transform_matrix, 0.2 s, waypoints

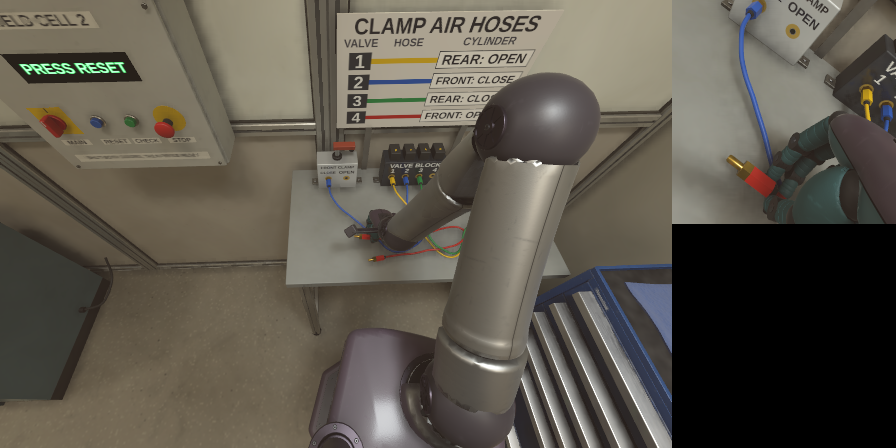R 444 172 35, -1 5 -100, 96 28 0, 6, tips 15 34 125, 24 59 125, 6 51 126, -9 40 61, -21 40 55. Base. Camera 9 171 762, 52 13 -84, 25 -97 0
matrix: -0.276 0.961 -0.012 0.444 0.960 0.276 0.053 0.172 0.055 0.003 -0.998 0.035; gripper: 0.006; thumb: 0.015 0.034 0.125; index: 0.024 0.059 0.125; middle: 0.006 0.051 0.126; ring: -0.009 0.040 0.061; little: -0.021 0.040 0.055
base: 0.000 0.000 0.000

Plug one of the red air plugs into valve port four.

matrix: -0.022 1.000 0.005 0.442 0.995 0.021 0.092 0.184 0.092 0.007 -0.996 0.046; gripper: 0.000; thumb: 0.015 0.043 0.122; index: 0.023 0.054 0.124; middle: 0.006 0.045 0.123; ring: -0.010 0.040 0.059; little: -0.021 0.040 0.053
